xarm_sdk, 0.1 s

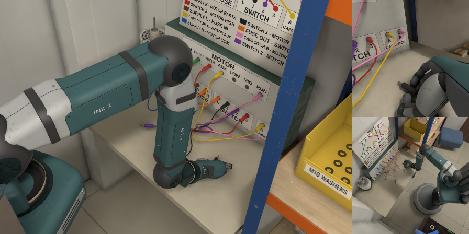R 496 -308 798, 74 8 -67, 11 -99 0, 12, tips 18 28 107, 18 66 107, 6 43 74. Base. Camera -256 -394 1717, 69 19 -70, 28 -96 1
arm.set_servo_cartesian([496.4, -307.6, 798.4, -179.9, -47.8, 6.2])
arm.set_gripper_position(105)
arm.move_thumb(17.7, 27.8, 106.8)
arm.move_index(17.5, 66.2, 107.4)
arm.move_middle(5.8, 43.1, 73.8)
base.move(0.0, 0.0, 0.0)

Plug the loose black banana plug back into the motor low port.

arm.set_servo_cartesian([495.5, -307.6, 796.6, -179.7, -47.7, 6.1])
arm.set_gripper_position(92)
arm.move_thumb(17.1, 30.3, 106.3)
arm.move_index(17.5, 63.5, 107.5)
arm.move_middle(5.7, 43.2, 74.0)
base.move(0.3, 0.0, 0.0)
